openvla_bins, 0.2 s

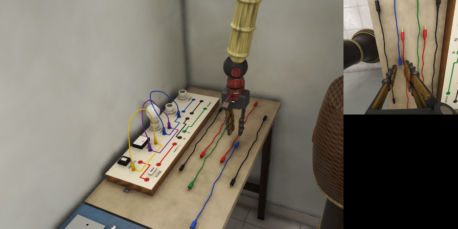R 247 58 1307, 12 79 60, -86 -22 46, 25. Base. Camera 878, -9 -83 -55

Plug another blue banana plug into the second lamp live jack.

133 146 140 132 126 124 48 128 128 128
